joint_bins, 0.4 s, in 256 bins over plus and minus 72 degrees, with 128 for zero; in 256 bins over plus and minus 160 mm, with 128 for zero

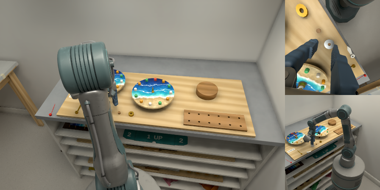R joints -24 9 121 6 53 -20, 396 183 65, -6 6 -100, -64 76 9, 42. Torso joints 49. Base. Camera -201 -171 789, 68 19 -71, 21 -98 -5

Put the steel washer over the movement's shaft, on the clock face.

126 130 131 128 123 129 119 128 128 128 128
